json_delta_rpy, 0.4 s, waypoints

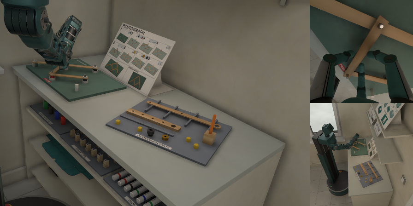R 179 536 834, 0 0 -100, 91 -42 0, 35, tips 0 -29 153, 21 12 152, -21 12 152. Base. Camera 163 -1002 1393, 31 85 -43, 95 -28 12

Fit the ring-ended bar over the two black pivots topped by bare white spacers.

{"arm": {"position": {"x": 0.3, "y": -0.9, "z": 3.5}, "rotation": {"roll": 0.0, "pitch": 0.0, "yaw": -0.1}, "grip": 0.30, "thumb": {"thumb_x": 0.0, "thumb_y": -2.1, "thumb_z": -0.5}, "index": {"index_x": 5.5, "index_y": 3.0, "index_z": 1.0}, "middle": {"middle_x": -5.1, "middle_y": 2.8, "middle_z": 1.0}}, "base": {"forward": -0.1, "left": 0.0, "turn_left": 0.0}}
